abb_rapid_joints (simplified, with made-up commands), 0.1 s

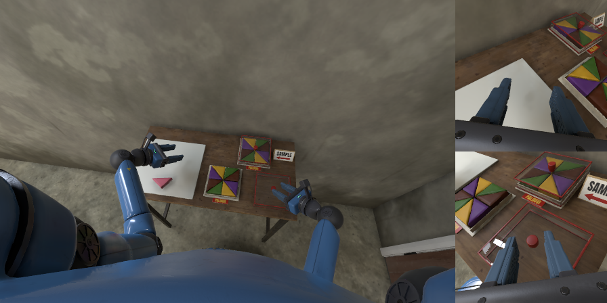R joints 19 -20 109 52 -68 106, 425 -162 81, 58 57 -58, 70 -71 0, 38. L joints 33 3 94 -126 85 -78, 521 290 119, 57 -59 -57, -71 -70 0, 56. Torso joints 743. Base. Camera 99 10 855, 53 7 -85, 13 -99 0
T_ROB_R: MoveAbsJ [18.8,-19.9,108.9,51.6,-68.1,105.5], v10, fine, tool0;
T_ROB_R: g_MoveTo 37.6;
T_ROB_L: MoveAbsJ [33.3,2.7,94.1,-126.1,84.8,-78.1], v10, fine, tool0;
T_ROB_L: g_MoveTo 56.2;
Set_torso [743.4];
Set_base [0.0,0.0,0.0];

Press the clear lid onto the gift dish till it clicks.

T_ROB_R: MoveAbsJ [18.8,-19.9,109.0,51.5,-68.2,105.6], v10, fine, tool0;
T_ROB_L: MoveAbsJ [34.0,3.3,93.2,-126.1,85.1,-78.7], v80, fine, tool0;
Set_base [-0.1,0.1,0.0];
